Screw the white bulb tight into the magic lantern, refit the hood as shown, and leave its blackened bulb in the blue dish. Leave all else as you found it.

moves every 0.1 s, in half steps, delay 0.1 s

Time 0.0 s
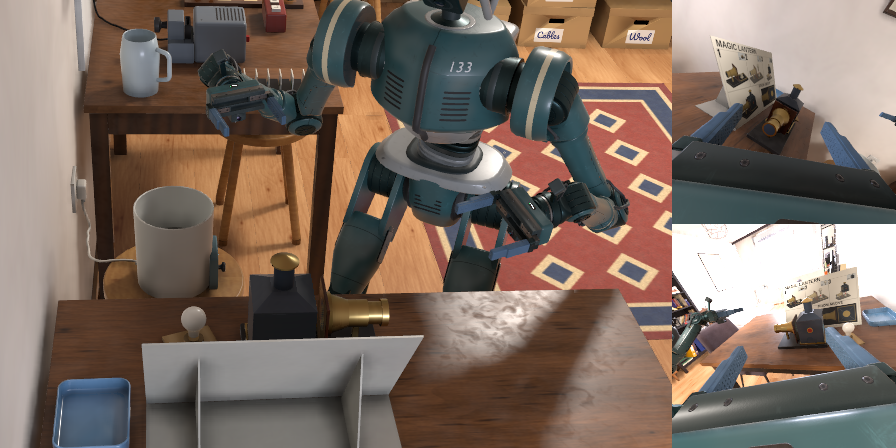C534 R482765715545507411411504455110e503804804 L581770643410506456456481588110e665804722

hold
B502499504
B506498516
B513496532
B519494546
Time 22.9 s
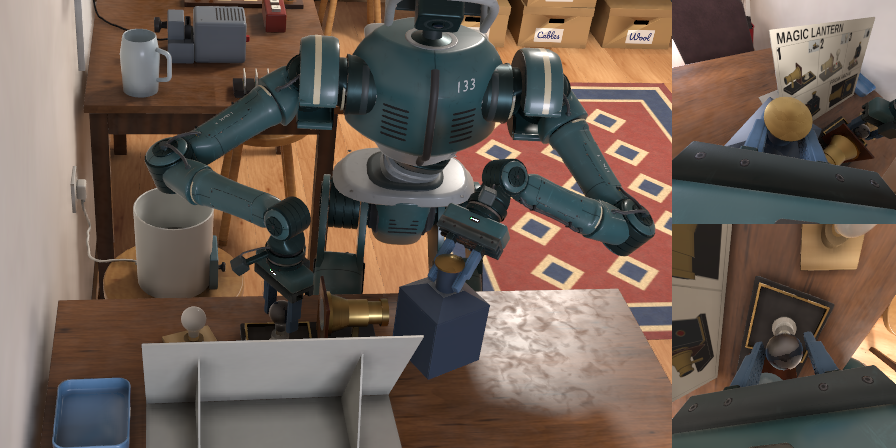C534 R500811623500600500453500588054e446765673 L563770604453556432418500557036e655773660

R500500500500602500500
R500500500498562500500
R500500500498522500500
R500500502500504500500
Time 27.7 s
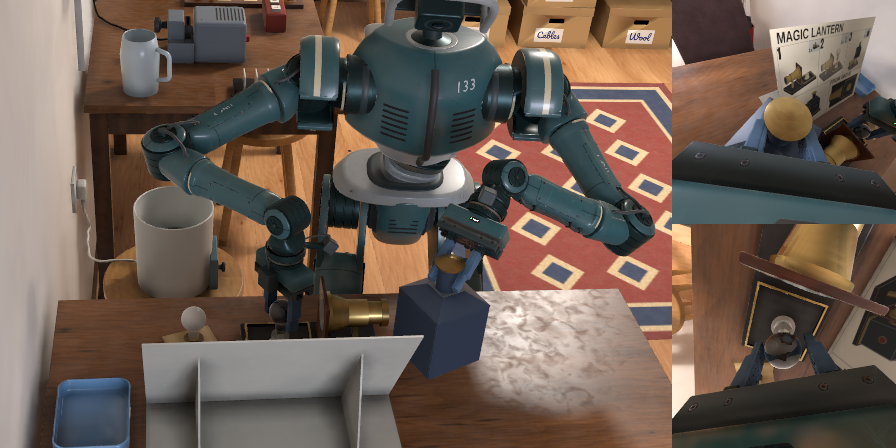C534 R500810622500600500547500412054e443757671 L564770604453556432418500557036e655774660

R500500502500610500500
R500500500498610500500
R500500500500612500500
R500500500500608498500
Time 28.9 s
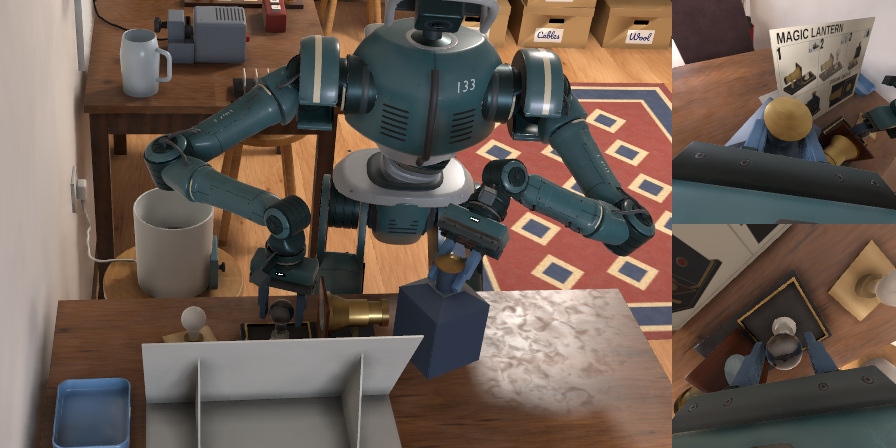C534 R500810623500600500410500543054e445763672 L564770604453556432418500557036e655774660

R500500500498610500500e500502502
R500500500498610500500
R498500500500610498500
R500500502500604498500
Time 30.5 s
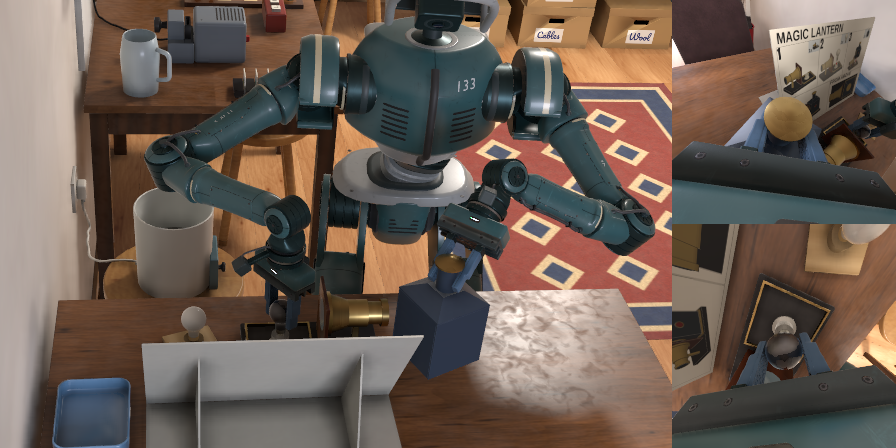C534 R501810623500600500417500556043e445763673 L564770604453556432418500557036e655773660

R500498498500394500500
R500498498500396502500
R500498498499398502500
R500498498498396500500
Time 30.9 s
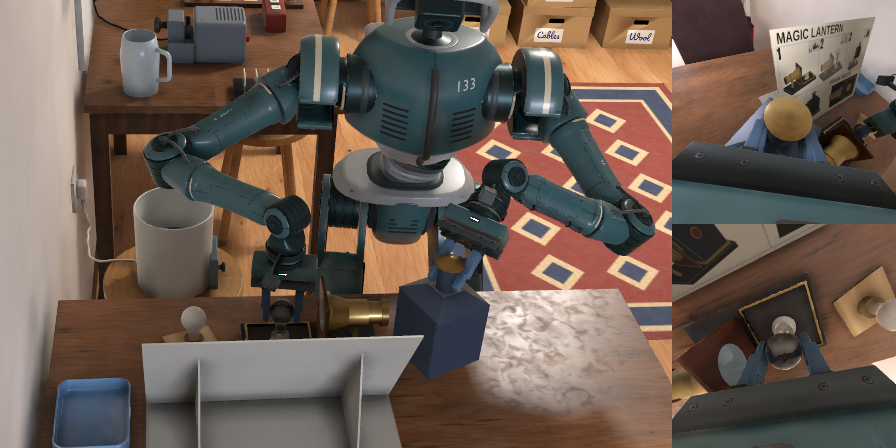C534 R501810623500600500402500481043e444761672 L564770604453556432418500557036e655773660

R500498498500394500500
R500498498500396502500
R500498498499396502500
R500498498498396500500
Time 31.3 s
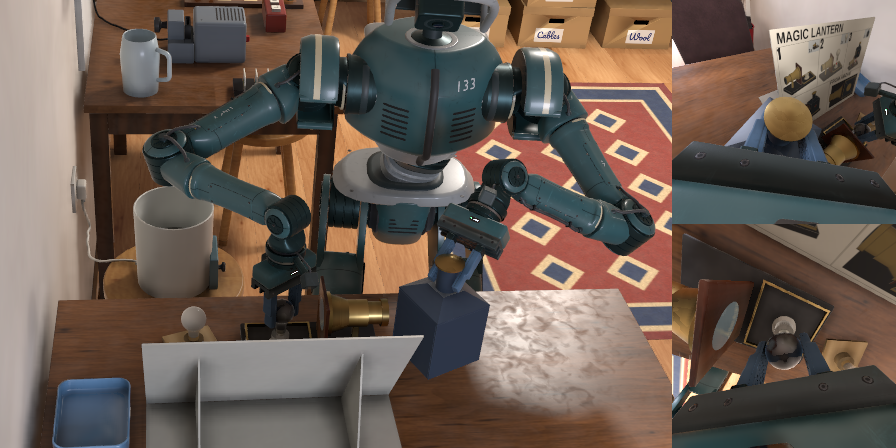C534 R501810623500600500445500417043e444760672 L563770604453556432418500557036e655773660

R500498498500394500500
R500498498500396500500
R500498498498396500500
R500498498498394500500
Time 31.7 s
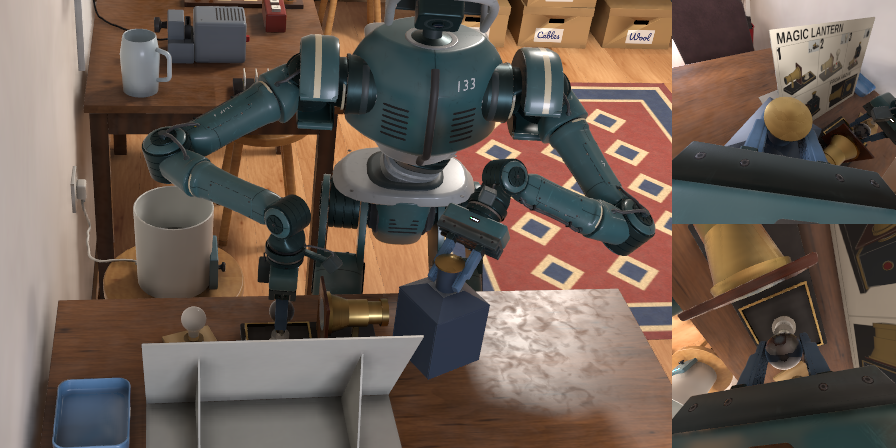C534 R501810623500600500520500402043e444758672 L564770604453556432418500557036e655773660

R500498498500394502500
R500498498500396502500
R500498498500398500500
R500498498500398500500e496486499
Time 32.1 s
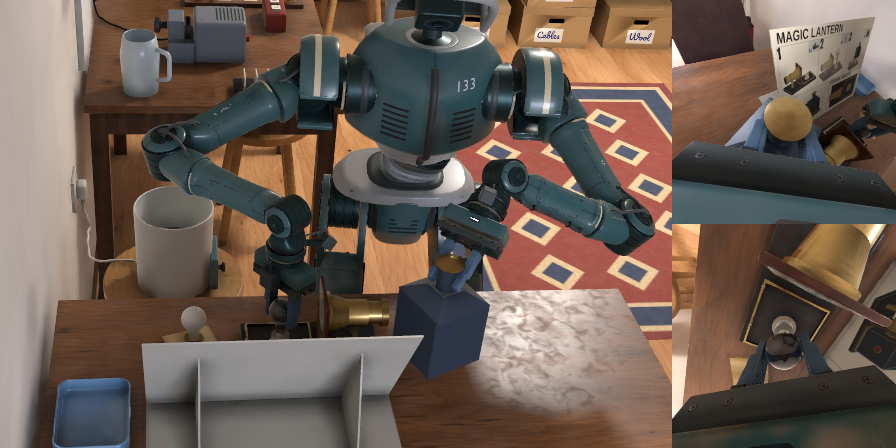C534 R501810623500600501584500446043e444757671 L564770604453556432418500557036e655773660

R500498498498396500500
R500496498498402500500
R500494498500438500500
R500490498
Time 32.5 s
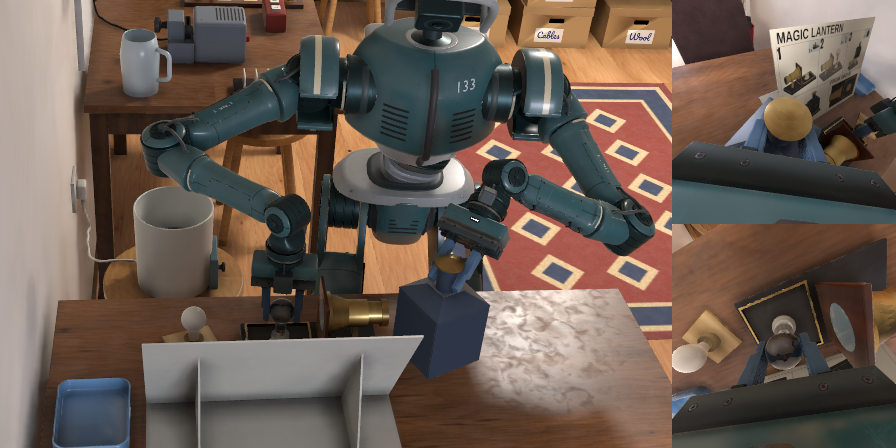C534 R500810623500600500600500508043e443755671 L564770604453556432418500557036e655773660

hold
hold
hold
hold
R500480502500500500496
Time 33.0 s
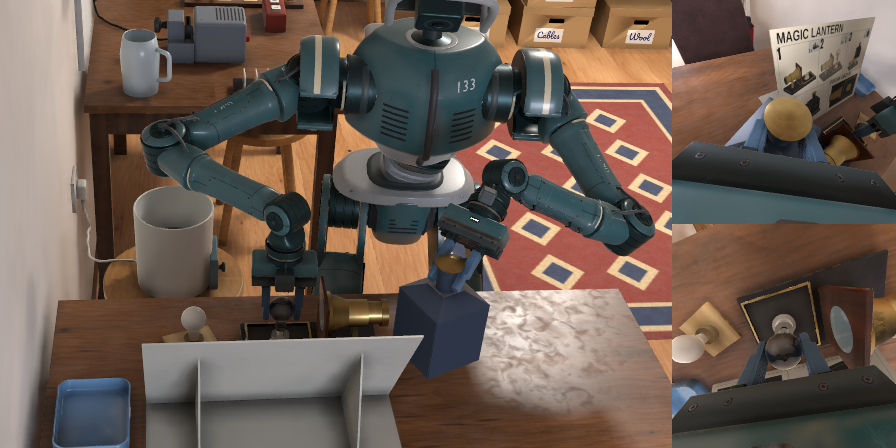C534 R500809623500600500600500509043e443754671 L563770604453556432418500557036e655773660

R500460500
R497442497498504499500
R492438494493508498500
R482458486486516495500
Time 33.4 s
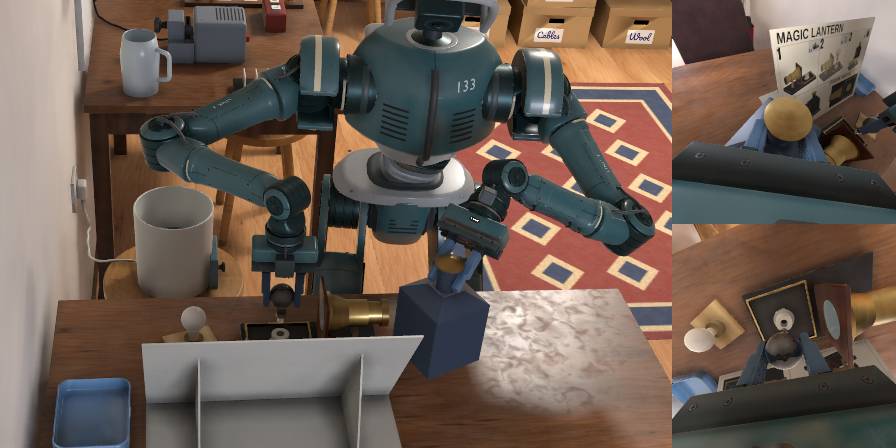C534 R500798622501600497600499506043e442751671 L564770604453556432418500557036e655773660

R476482477482524494500
R471494474480528493500
R473494474479528491500
R473492474479528491500
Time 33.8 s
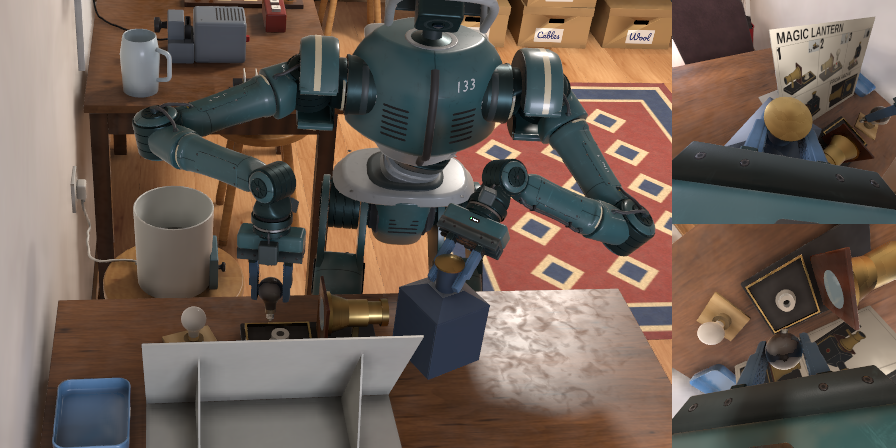C534 R494795616505598482599493487043e438749678 L563770604453556432418500557036e655773660

R470494472479528491500
R470494472477528491500
R469492475477528491500
R469492475479528491500
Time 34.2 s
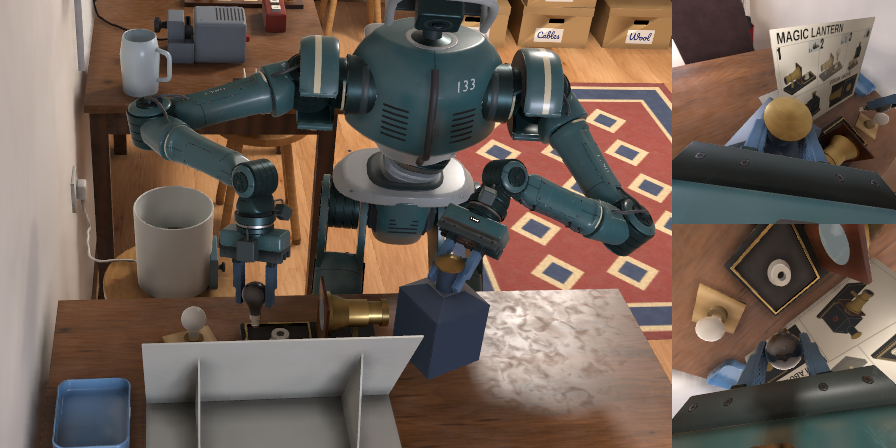C534 R488793610506594465593482468043e434748685 L564770604453556432418500557036e655773660

R469494475481528490500
R467496475481528490500
R466494478481528490500
R466496478483530488500
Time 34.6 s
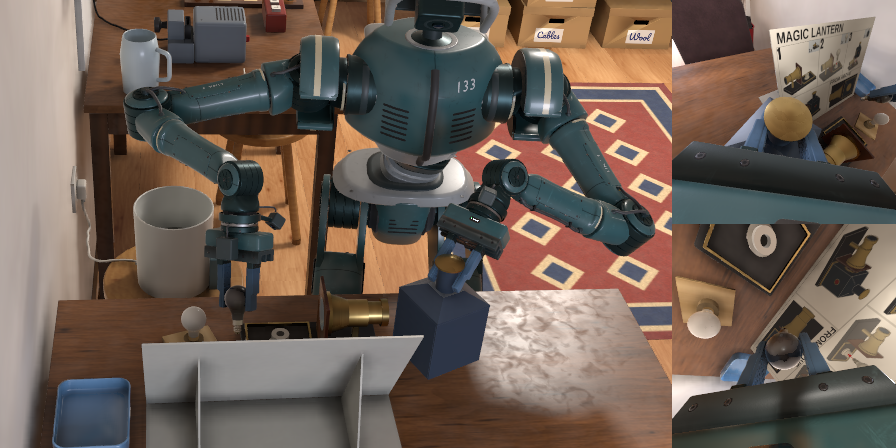C534 R481792605504587452583470452043e432747690 L564770604453556432418500557036e655773660

R466496478484530485500
R464498478486530485500
R464500480486530487500
R465500482488530486500
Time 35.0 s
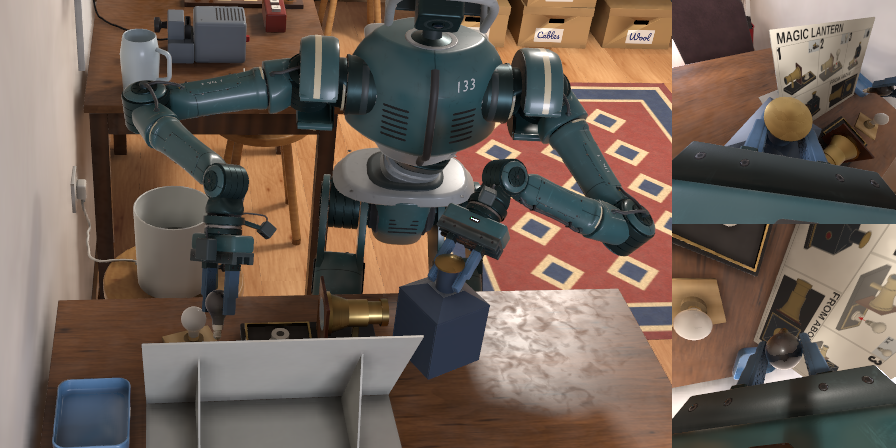C534 R473792600501581442566456439043e431747694 L564770604453556432418500557036e655773660

R463502483490530484500
R461502483489530482500
R461504485492530484500
R462504487493530481500
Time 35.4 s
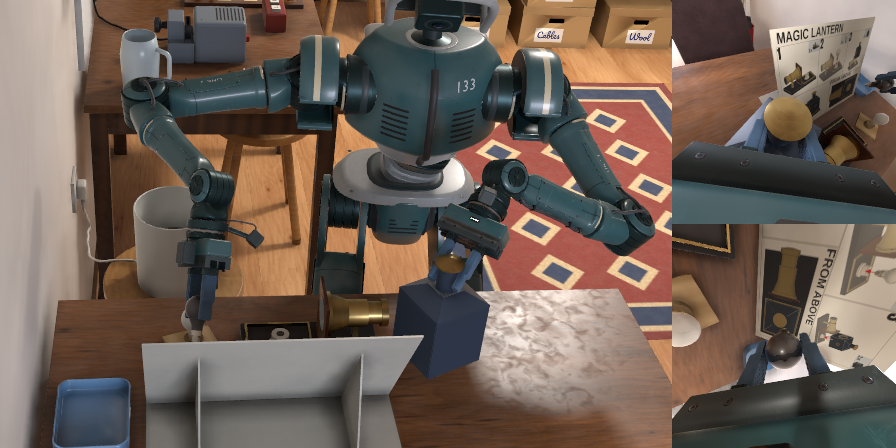C534 R465793596496577437544444430043e430746696 L563770604453556432418500557036e655773660

R462506487493530481500
R462506487493528481500
R464508486493528479500
R464508486495528479500
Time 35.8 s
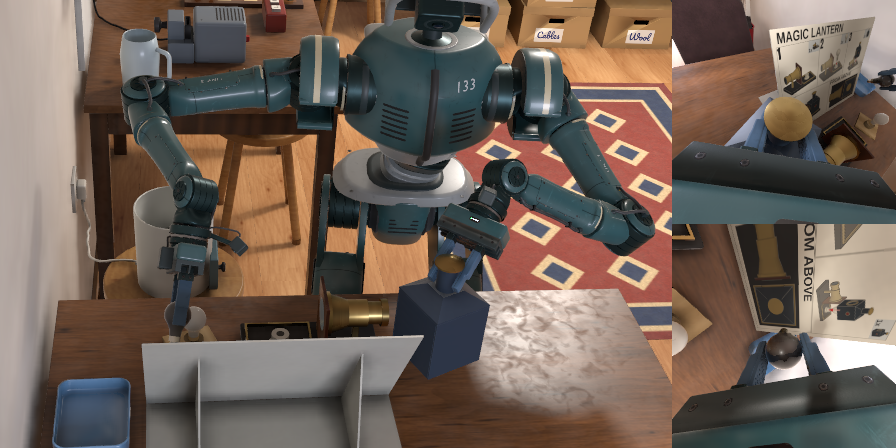C534 R456794593494575434518436425043e430746698 L564770604453556432418500557036e655773660

R464508488497528478500
R466508488496528476500
R466508486494528477500
R467510485494526477500
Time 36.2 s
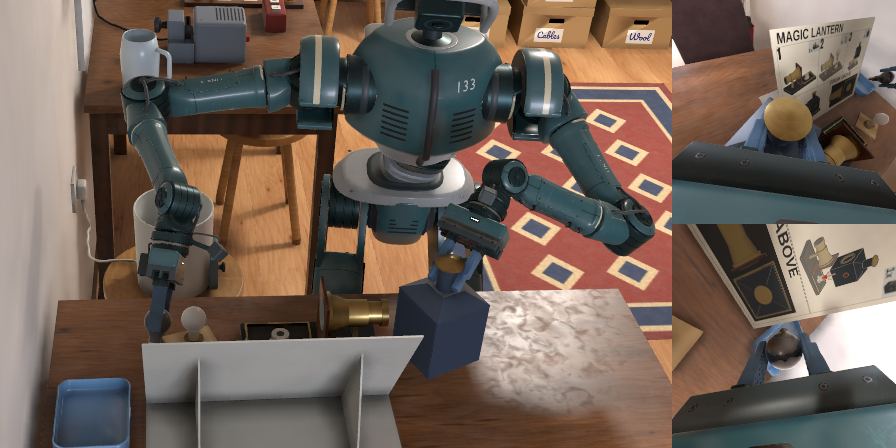C534 R448796590492574433491433426043e430747698 L564770604453556432418500557036e655773660

R470510487496526476500
R470510487496526476500
R471508485496526476500
R471508485498524474500
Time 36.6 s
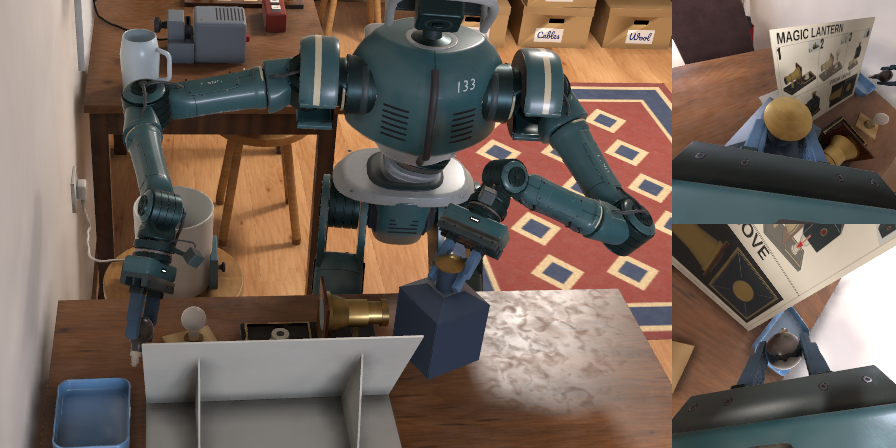C534 R442798587492574433464435433043e430748696 L564770604453556432418500557036e655773660

R474510486498524474500
R476510485498524474500
R477510483498524474500e504502484
R477510483498524474500
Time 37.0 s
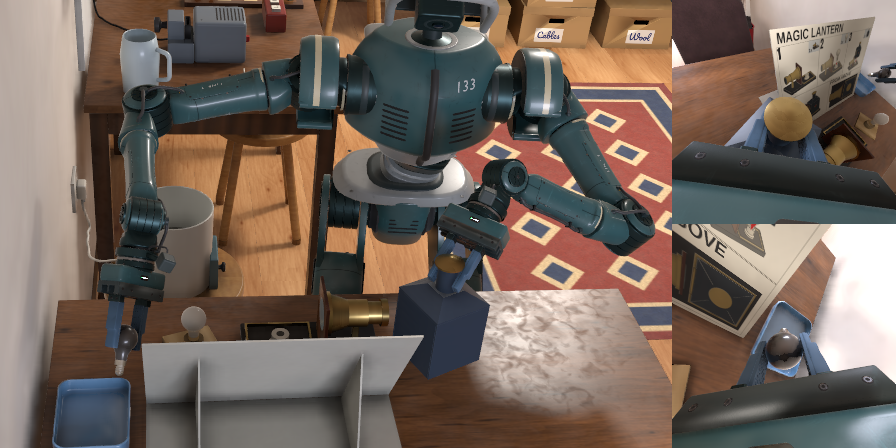C534 R436801583495574433440444442043e431750694 L563770604453556432418500557036e655773660

R479510483498522474500
R479510483497522472500
R481510482497522472500
R482510484497522472500
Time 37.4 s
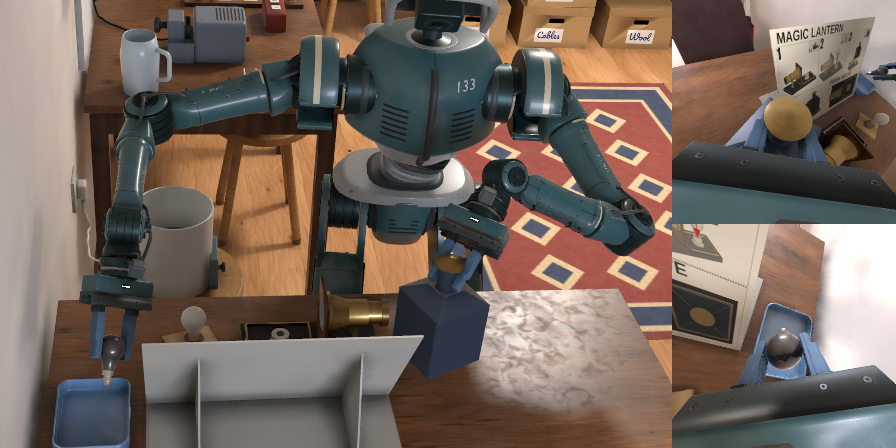C534 R432803579499574433421458455043e433752690 L564770604453556432418500557036e655773660

R483510482497522472500
R481508482497522472500
R481510482497522472500
R481510482497522472500
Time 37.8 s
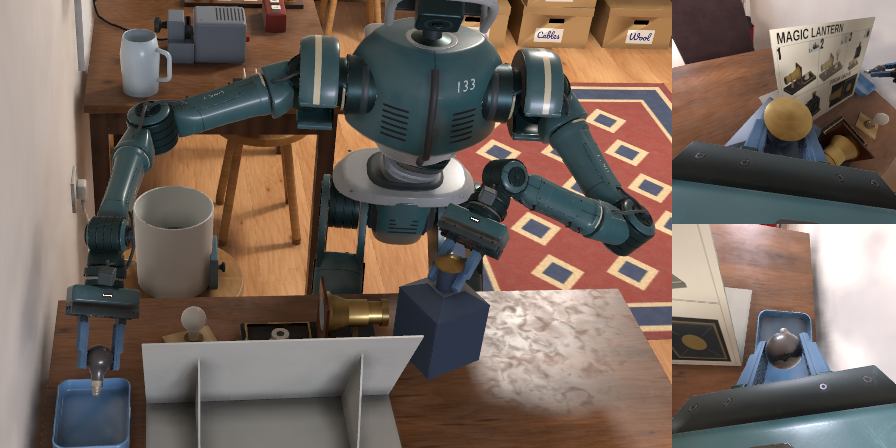C534 R428805575504572431407477471043e435755686 L564770604453556432418500557036e655773660

R483510482498520474500
R483510484498520476500
R484508487497518478500
R489504490498514484500
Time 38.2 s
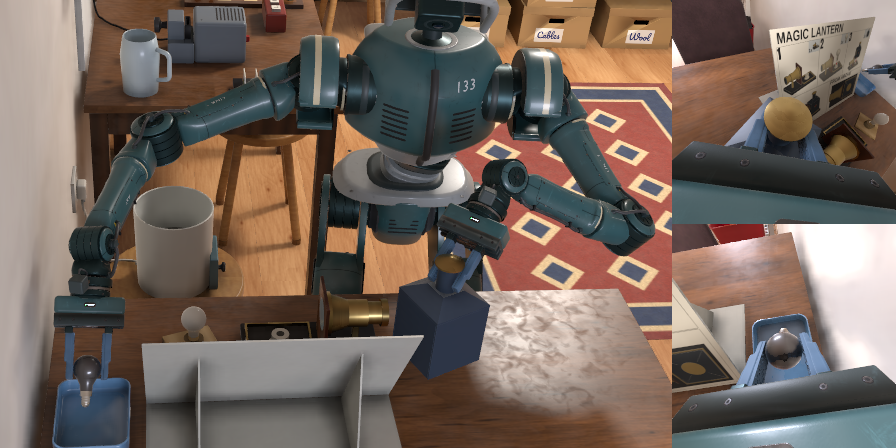C534 R424807571507570429401495486043e437758682 L564770604453556432418500557036e655773660

R492504494499508488500
R497500495499504494500
hold
hold
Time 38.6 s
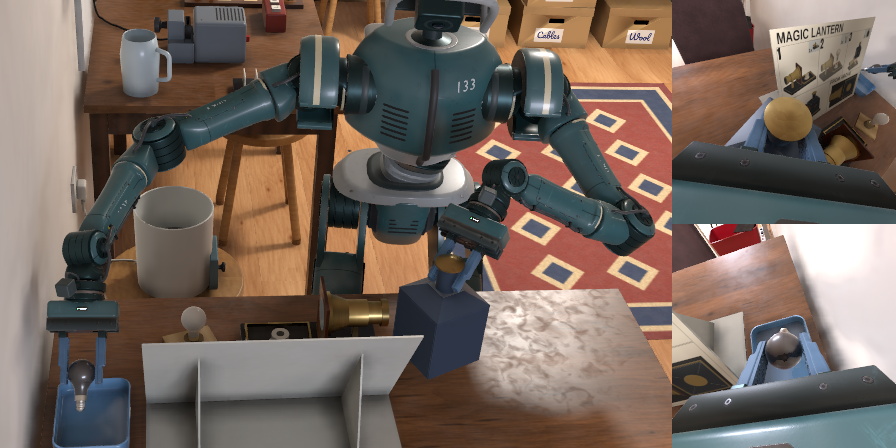C534 R423808570507569428401500490043e438758681 L563770604453556432418500557036e655773660

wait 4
R499500502
hold
hold
hold
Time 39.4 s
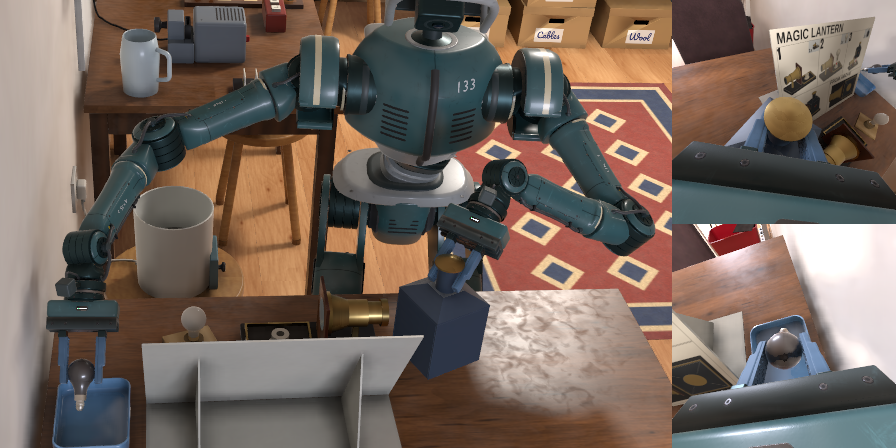C534 R423808570507569428401500490043e438758681 L563770604453556432418500557036e655773660

R504518499502500500508
R506536499
R508550498
R508554498
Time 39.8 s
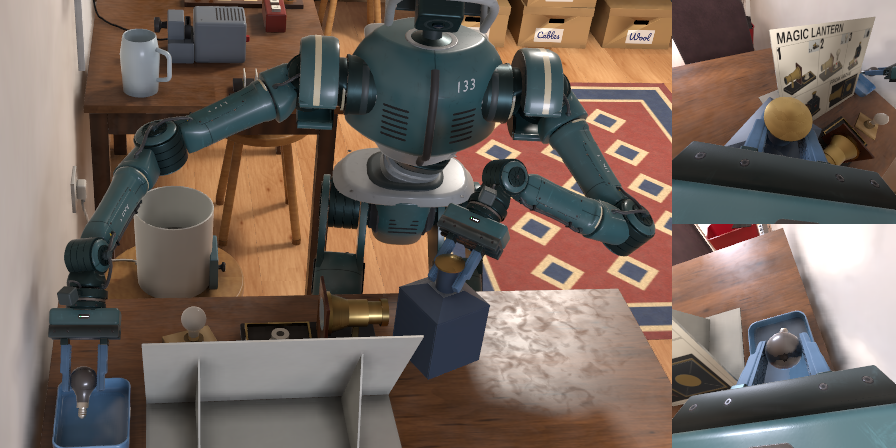C534 R424815570507570429401500490043e440761680 L564770604453556432418500557036e655773660

R505548503
R501536506
R499528511
R499526513
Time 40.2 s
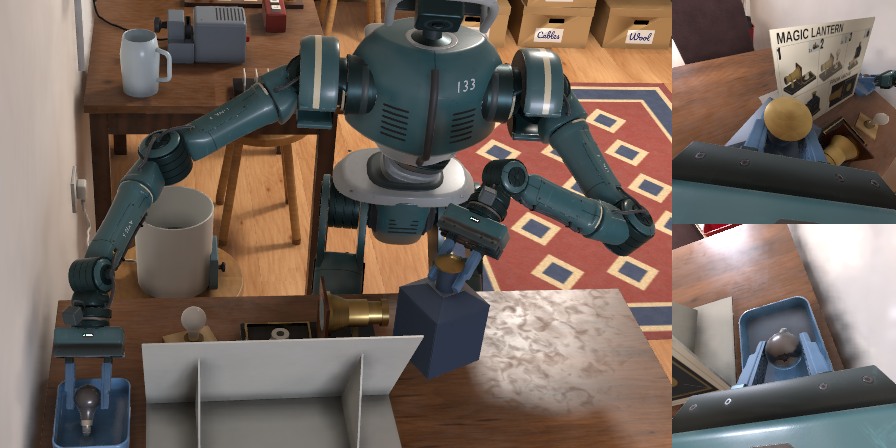C534 R424823571507570429401500490044e441765680 L564770604453556432418500557036e655773660

R499524513
R500522508500500500500
R499514504
hold
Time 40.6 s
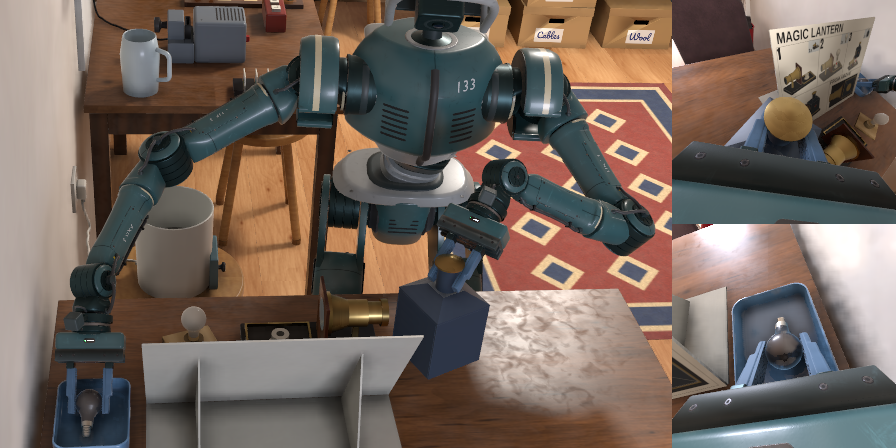C534 R424827573507569428401500490044e441767681 L564770604453556432418500557036e655773660

hold
hold
R500500500500500500522
hold
hold
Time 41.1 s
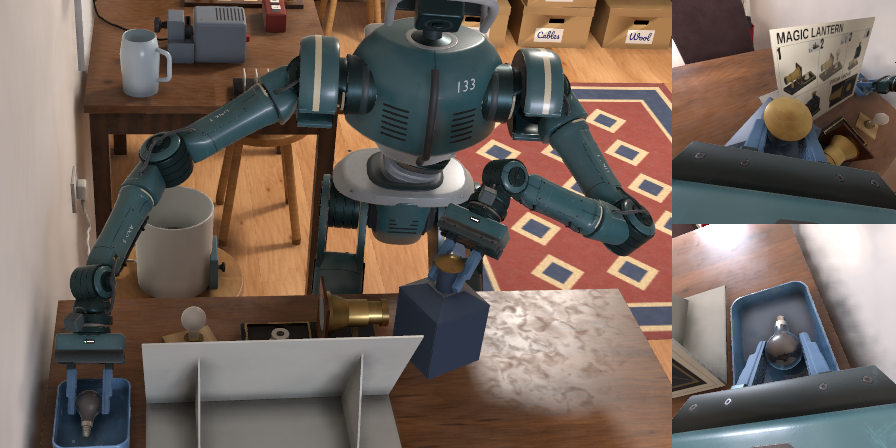C534 R424828573507569428401500490050e441767681 L564770604453556432418500557036e655773660

hold
hold
hold
R501490504
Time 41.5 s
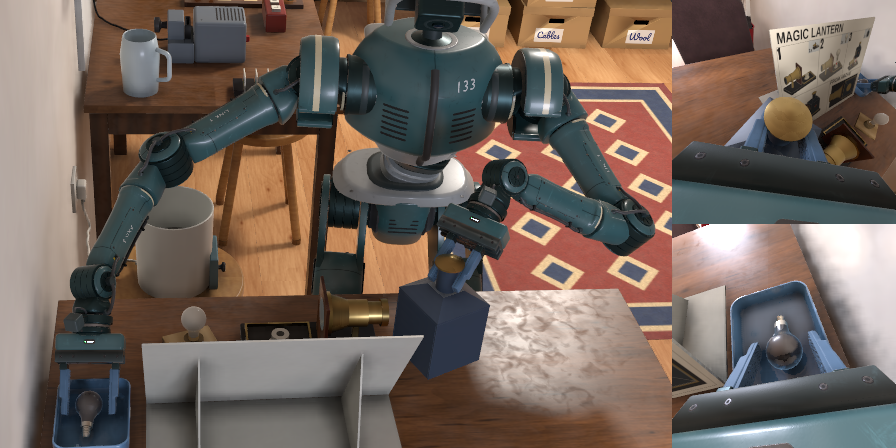C534 R424828573507569428401500490065e441767681 L564770604453556432418500557036e655773660

R499474513
R496454526
R499434535502500501500
R509426543510500506500
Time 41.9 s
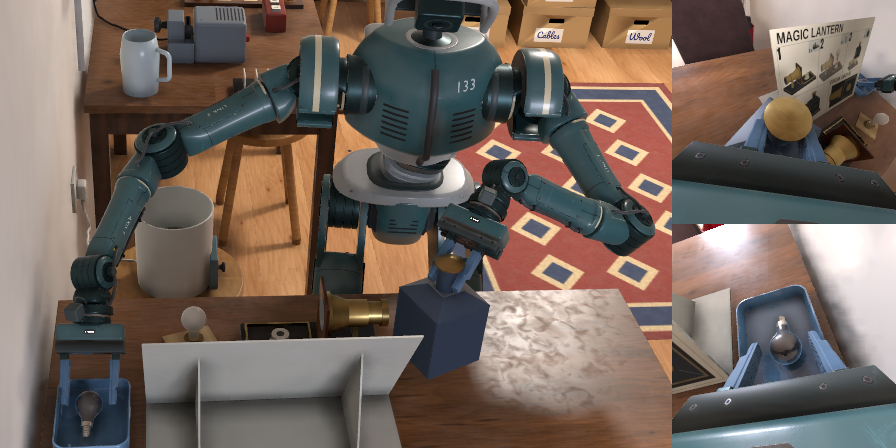C534 R424820577507570429401500490065e435760688 L563770604453556432418500557036e655773660

R523436552521498511500
R533448556528498514500
R539458556531500515500
R546464559534498514500
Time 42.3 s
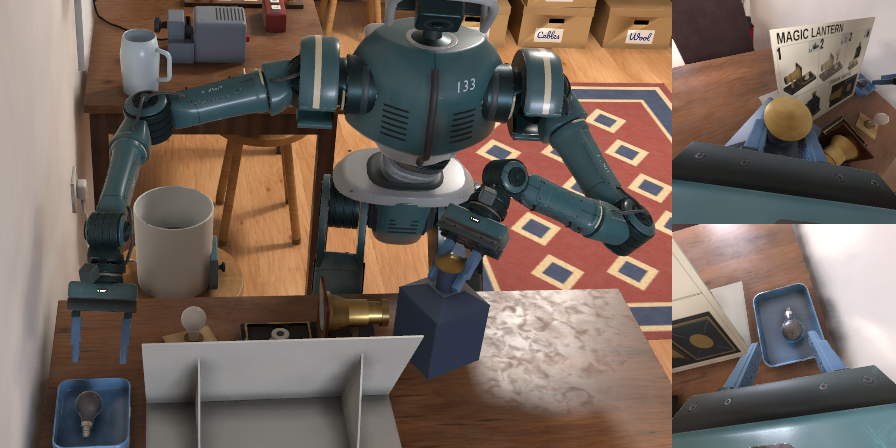C534 R429807588501580441401493489065e431749695 L564770604453556432418500557036e655773660

R552468559535496510500
R556474560537496507500
R561480563536494503500
R566486564537492501500
